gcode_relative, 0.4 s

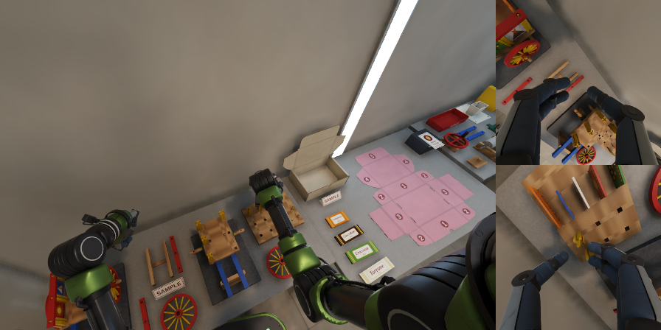R 585 -149 947, 0 0 -100, -98 20 0, 29, tips 0 -24 145, 12 22 147, -12 22 146. L 443 298 1121, 32 14 -94, 84 -50 22, 26, tips 0 22 145, 12 -20 146, -12 -21 146. Base. Head -10 51. Camera 108 -13 1793, 61 -11 -78, -17 -98 0

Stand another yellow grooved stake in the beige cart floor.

T1 G91 G1 X-0.1 Y0.1 Z-5.0 A0.0 B0.0 C0.0 S28.6
T2 G91 G1 X0.0 Y0.0 Z0.0 A0.0 B0.0 C0.0 S25.4
